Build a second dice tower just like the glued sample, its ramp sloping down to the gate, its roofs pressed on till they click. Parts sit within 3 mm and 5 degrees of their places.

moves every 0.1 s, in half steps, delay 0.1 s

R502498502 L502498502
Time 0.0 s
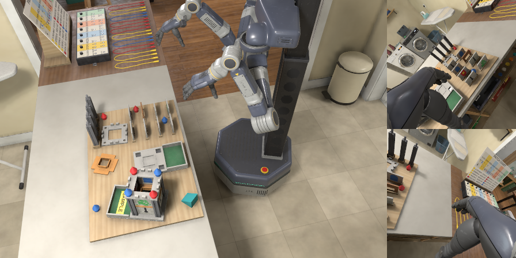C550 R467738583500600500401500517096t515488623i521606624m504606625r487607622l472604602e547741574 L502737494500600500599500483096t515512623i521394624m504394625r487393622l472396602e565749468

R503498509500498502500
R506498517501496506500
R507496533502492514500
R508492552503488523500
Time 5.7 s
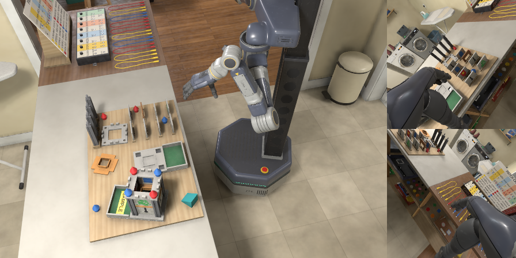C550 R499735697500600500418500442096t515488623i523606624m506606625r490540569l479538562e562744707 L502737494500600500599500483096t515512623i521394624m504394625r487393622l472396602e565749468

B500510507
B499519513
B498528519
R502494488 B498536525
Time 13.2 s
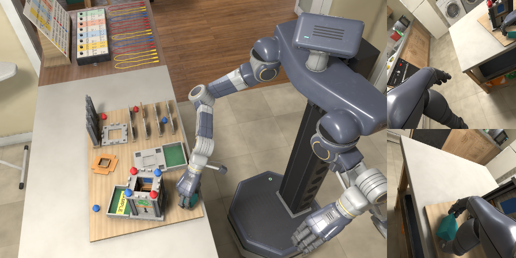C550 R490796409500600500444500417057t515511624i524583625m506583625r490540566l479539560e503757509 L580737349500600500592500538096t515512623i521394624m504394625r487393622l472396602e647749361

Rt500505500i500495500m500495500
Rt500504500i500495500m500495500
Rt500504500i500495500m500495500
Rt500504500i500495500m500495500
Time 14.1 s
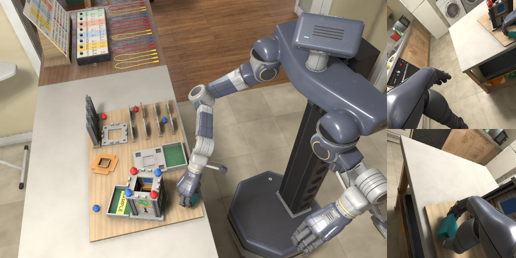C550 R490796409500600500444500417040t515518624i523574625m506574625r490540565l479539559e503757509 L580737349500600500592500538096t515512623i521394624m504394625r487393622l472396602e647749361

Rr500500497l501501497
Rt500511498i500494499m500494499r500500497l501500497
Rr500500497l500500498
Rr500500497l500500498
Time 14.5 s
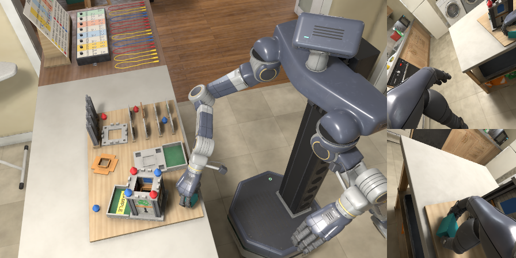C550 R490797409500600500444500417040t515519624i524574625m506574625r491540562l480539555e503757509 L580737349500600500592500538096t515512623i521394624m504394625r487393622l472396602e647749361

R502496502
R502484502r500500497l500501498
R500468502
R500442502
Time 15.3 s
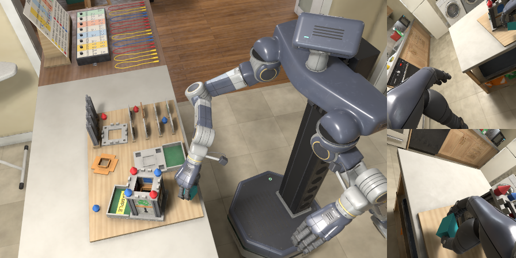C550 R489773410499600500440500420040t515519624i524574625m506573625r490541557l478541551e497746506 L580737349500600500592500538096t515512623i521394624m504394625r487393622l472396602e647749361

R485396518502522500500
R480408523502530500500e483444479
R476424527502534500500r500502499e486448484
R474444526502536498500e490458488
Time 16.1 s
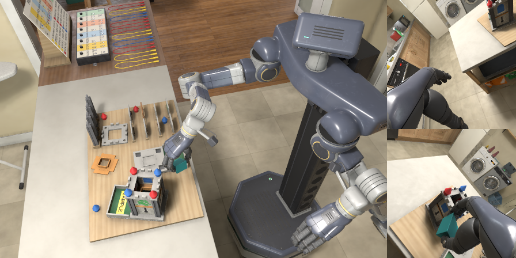C550 R479747420501600502410502457040t515519624i524573625m506573625r490543556l478542551e492729501 L580737349500600500592500538096t515512623i521394624m504394625r487393622l472396602e647749361

R475500529502538500500
R473506528502538500500
R473510528502536500500
R473516528502536500500e500500500
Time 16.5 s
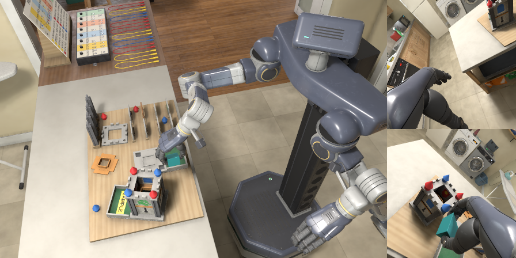C550 R473748425502600503402502481040t515519624i524573625m506573625r490543556l478542551e493729500 L580737349500600500592500538096t515512623i521394624m504394625r487393622l472396602e647749361

R473518528500536500500
R473520528500536498500
R475524529502536498500
R475526529502536498500
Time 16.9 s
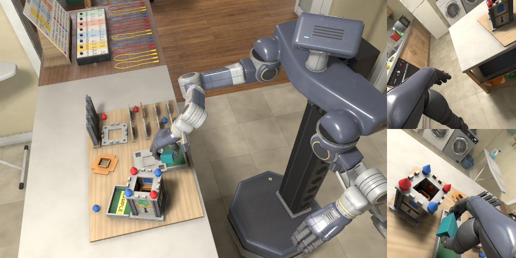C550 R467753432504600503401503513040t515519624i524573625m506573625r490543556l478542551e493731500 L580737349500600500592500538096t515512623i521394624m504394625r487393622l472396602e647749361

R473526528500538500500
R473528528500538500500
R473528528502536498500t502511498e503504496
R475528529502536498500e500496500
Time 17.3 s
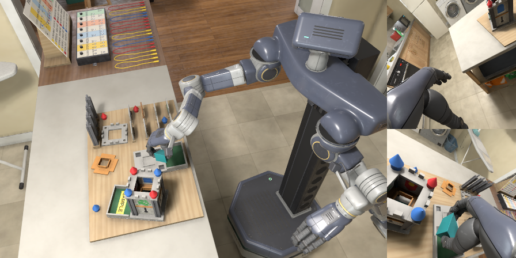C550 R461759437505600502407504537040t515519624i524573625m506573625r490543556l478542551e494733499 L580737349500600500592500538096t515512623i521394624m504394625r487393622l472396602e647749361

R475528529500536500500e498492500
R473528528500536500500e498492500
R473528528500536498500e499492496
R473528528500536498500e501500490
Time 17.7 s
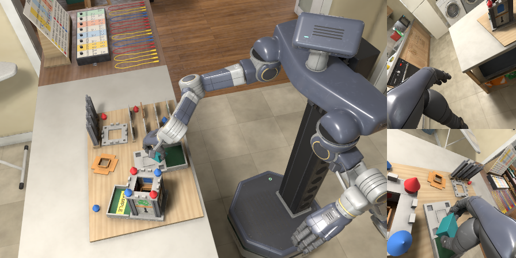C550 R455766443507600501421504561040t516519624i524574625m506573625r490543556l478542551e493731499 L580737349500600500592500538096t515512623i521394624m504394625r487393622l472396602e647749361

R473528528500536500500e503506490
R475530529500536500500e504506488
R475532529498536498500t500511498
R475532529498536498500
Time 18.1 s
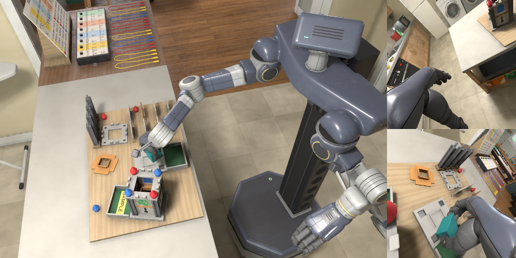C550 R449773448508600499441505581040t516519624i524574625m506573625r490543556l478542551e494733496 L580737349500600500592500538096t515512623i521394624m504394625r487393622l472396602e647749361

R475532529500536500500
R475532529500536500500
R478532525500532500500
R483528522500526500500
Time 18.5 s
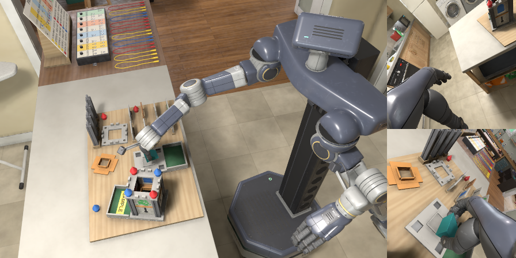C550 R444780454509600497466506594040t516519624i524574625m506573625r490543556l478542551e495734492 L580737349500600500592500538096t515512623i521394624m504394625r487393622l472396602e647749361

R487524518498520500500
R492520513498512500500
R497514508500506500500
R499506504
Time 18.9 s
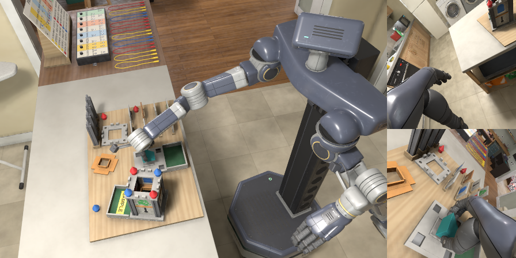C550 R441786457509599495478507597040t516519624i524574625m506573625r490543556l478542551e496734489 L580737349500600500592500538096t515512623i521394624m504394625r487393622l472396602e647749361

hold
hold
R502504502502498500500
R502510502504496499500t499511498
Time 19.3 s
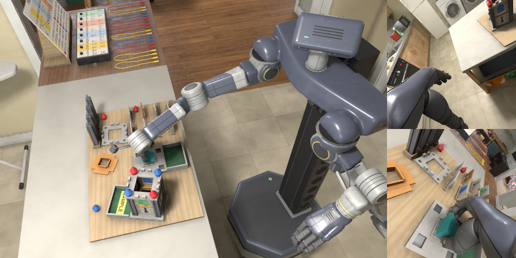C550 R441786457509600495478507597040t516519624i524574625m506573625r490543556l478542551e496734489 L580737349500600500592500538096t515512623i521394624m504394625r487393622l472396602e647749361

R504512503502496498500
R504512503502496498500
R501510504
R502506502
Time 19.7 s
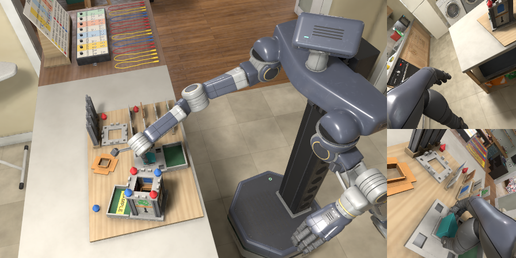C550 R441789457510599498475504597040t515519624i524573625m506573625r490543556l478542551e497735488 L580737349500600500592500538096t515512623i521394624m504394625r487393622l472396602e647749361

R499504504
R499502504500500502500
R502502502503500507500
R506504501504500511500
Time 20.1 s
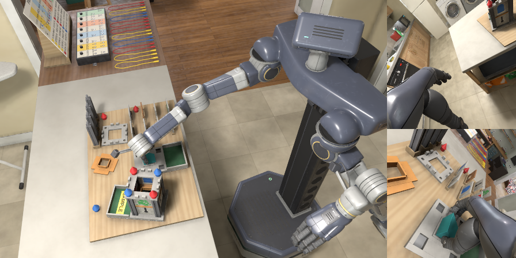C550 R441790457509600498475504597040t515519624i524573625m506573625r490543556l478542551e497736488 L580737349500600500592500538096t515512623i521394624m504394625r487393622l472396602e647749361

R506502501503500507500
R504500503502500502500
hold
Rt501511498
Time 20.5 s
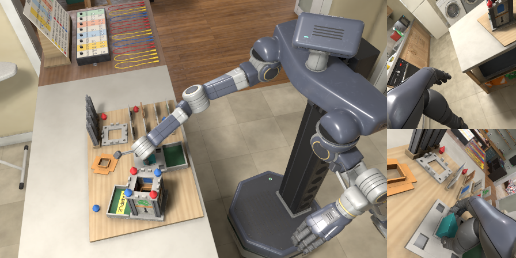C550 R441791457505600501475500597040t515519624i524573625m506573625r490543556l478542551e497737489 L580737349500600500592500538096t515512623i521394624m504394625r487393622l472396602e647749361

hold
R502502502501506504500
R502504502501510506500t501508499i500496500m500495499
Rt500503500i500499500m500498500
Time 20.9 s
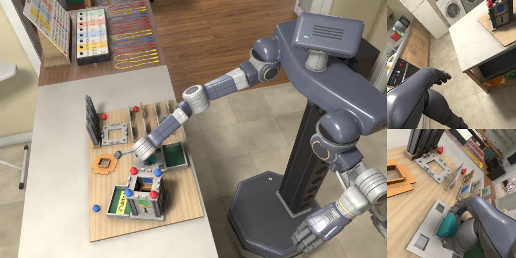C550 R441792457502600501479499598040t515519624i524573625m506573625r490543556l478542551e498737488 L580737349500600500592500538096t515512623i521394624m504394625r487393622l472396602e647749361

R502500502500502502500t500499500i500501500m500501500
Rt500498500i500502500m500502500
Rt500497500i500503500m500503500
R502498502t500496500i500504500m500504500
Rt500495500i500506500m500507500r500498504l501498502
